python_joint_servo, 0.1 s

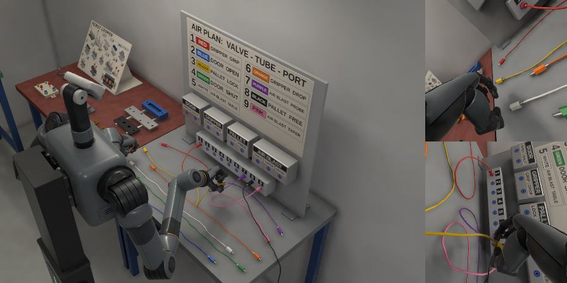R joints 2 21 -40 114 -23 -56 -1, 544 -99 118, 54 -38 -75, 71 69 15, 0, tips 15 33 106, 25 56 109, 6 45 63, -14 43 56. L joints -35 30 -8 130 -11 -63 39, 366 386 49, -2 19 -98, -94 -34 -5, 9, tips 17 -29 108, 25 -64 109, 6 -44 75, -13 -40 67. Torso joints 762. Base. Camera -334 -1164 1485, 47 61 -63, 79 -61 0
right.servo_j([0.036, 0.363, -0.703, 1.997, -0.399, -0.980, -0.014])
right.gripper.move(0.000)
right.move_thumb(0.015, 0.033, 0.106)
right.move_index(0.025, 0.056, 0.109)
right.move_middle(0.006, 0.045, 0.063)
right.move_ring(-0.014, 0.043, 0.056)
left.servo_j([-0.608, 0.522, -0.139, 2.264, -0.186, -1.100, 0.689])
left.gripper.move(0.009)
left.move_thumb(0.017, -0.029, 0.108)
left.move_index(0.025, -0.064, 0.109)
left.move_middle(0.006, -0.044, 0.075)
left.move_ring(-0.013, -0.040, 0.067)
torso.move(0.762)
base.move(0.000, 0.000, 0.000)

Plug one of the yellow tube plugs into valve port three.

right.servo_j([0.154, 0.362, -0.775, 1.950, -0.242, -0.918, -0.116])
right.move_thumb(0.019, 0.045, 0.101)
right.move_index(0.024, 0.044, 0.101)
left.move_index(0.026, -0.064, 0.109)
